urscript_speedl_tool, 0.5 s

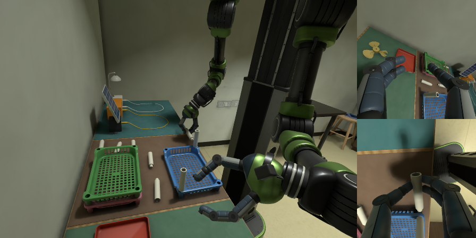R 85 478 877, -5 100 3, 95 4 30, 14, tips 0 -15 144, 12 16 146, -12 17 146. L 73 279 262, -89 45 5, -21 -50 84, 46, tips 0 32 145, 12 -31 147, -12 -31 147. Base. Camera 538, 3 42 91, 100 -7 0

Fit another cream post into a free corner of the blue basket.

speedl(in_tool([-0.026, -0.004, -0.098, 0.27, 0.21, -0.61]), a=5) # right
rq_move(255) # right
set_thumb([0.000, 0.000, 0.000]) # right
set_index([0.000, 0.000, 0.000]) # right
set_middle([0.000, 0.000, 0.000]) # right
speedl(in_tool([0.000, 0.001, 0.000, 0.00, 0.00, 0.00]), a=5) # left
rq_move(162) # left
set_thumb([0.000, 0.000, 0.000]) # left
set_index([0.000, 0.000, 0.000]) # left
set_middle([0.000, 0.000, 0.000]) # left
set_base([0.000, 0.000, 0.000])
